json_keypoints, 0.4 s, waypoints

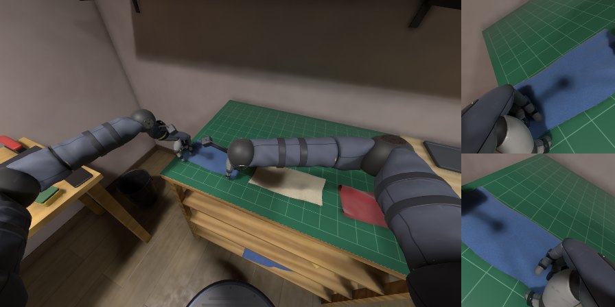R 517 4 817, -4 25 -97, 95 -30 -12, 14, tips 15 27 124, 15 67 125, 7 44 74, -10 40 66, -21 40 59. L 601 183 818, -21 -12 -97, -85 51 12, 14, tips 15 -26 124, 15 -67 125, 6 -44 74, -10 -40 66, -21 -39 59. Base. Head 0 45. Camera 131 0 1303, 71 0 -71, 0 -100 0
{"right": {"points": [521.6, -26.5, 933.5, 501.1, 8.9, 819.4, 532.9, -1.4, 815.4], "thumb": [15.3, 26.5, 124.3], "index": [15.0, 66.9, 124.9], "middle": [6.6, 43.6, 73.8], "ring": [-9.8, 40.3, 65.8], "little": [-21.1, 39.5, 59.1]}, "left": {"points": [626.7, 197.5, 934.0, 586.9, 192.1, 819.7, 616.1, 174.6, 815.5], "thumb": [15.1, -26.1, 124.2], "index": [14.9, -67.2, 125.5], "middle": [6.1, -43.6, 74.4], "ring": [-9.7, -40.0, 65.9], "little": [-20.9, -39.4, 59.4]}, "base": [0.0, 0.0, 0.000], "head": [0.002, 0.787]}

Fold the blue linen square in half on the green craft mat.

{"right": {"points": [523.0, -27.2, 945.3, 502.3, 8.2, 831.3, 534.3, -2.1, 827.3], "thumb": [15.3, 26.6, 124.3], "index": [15.0, 67.6, 125.8], "middle": [5.8, 43.8, 73.0], "ring": [-9.8, 40.3, 65.6], "little": [-21.2, 39.6, 58.6]}, "left": {"points": [628.0, 197.6, 945.2, 588.1, 192.3, 830.9, 617.3, 174.8, 826.7], "thumb": [15.2, -26.1, 124.4], "index": [14.3, -67.5, 125.8], "middle": [6.3, -43.7, 74.2], "ring": [-10.3, -40.1, 65.1], "little": [-20.6, -39.3, 59.5]}, "base": [0.1, 0.0, 0.000], "head": [0.003, 0.787]}
